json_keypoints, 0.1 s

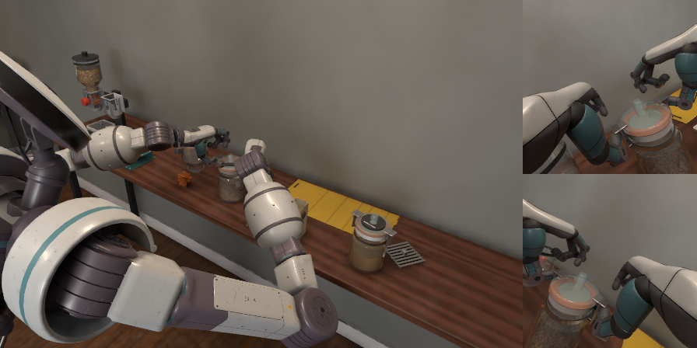R 821 -38 147, 44 32 -84, 81 27 52, 29, tips 34 24 133, 24 93 135, 9 54 93. L 817 104 148, 47 -28 -83, -82 20 -53, 29, tips 34 -24 133, 24 -92 135, 9 -54 93. Base. Camera -145 -691 834, 72 46 -53, 55 -84 2
{"right": {"points": [768.4, -76.8, 247.6, 801.1, -44.5, 134.1, 840.5, -31.6, 159.6], "thumb": [33.5, 24.4, 132.8], "index": [24.4, 92.6, 134.9], "middle": [8.9, 54.3, 92.6]}, "left": {"points": [759.9, 137.2, 248.0, 796.8, 108.4, 134.8, 836.8, 98.8, 160.8], "thumb": [33.8, -24.1, 133.2], "index": [24.4, -92.3, 135.1], "middle": [8.7, -54.0, 92.7]}, "base": [0.0, 0.0, 0.000]}

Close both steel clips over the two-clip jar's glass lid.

{"right": {"points": [770.8, -95.1, 247.2, 803.7, -62.9, 133.8, 843.2, -50.4, 159.2], "thumb": [32.9, 24.3, 132.5], "index": [24.2, 92.8, 134.9]}, "left": {"points": [759.8, 156.0, 247.5, 797.0, 127.1, 134.5, 836.8, 118.0, 160.2], "thumb": [33.1, -24.1, 132.6], "index": [24.4, -91.9, 135.1], "middle": [8.8, -54.7, 92.5]}}
